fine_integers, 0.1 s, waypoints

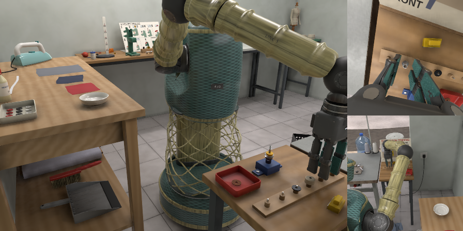R 868 70 51, 0 0 -100, 34 -94 0, 32. Base. Camera 1363 -382 420, -92 13 -38, 15 99 -1
86836,7021,5095,30934,5465,-4,3150,0,0,0

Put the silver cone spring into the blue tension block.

86857,7005,3867,30932,5418,9,3151,68,0,-3
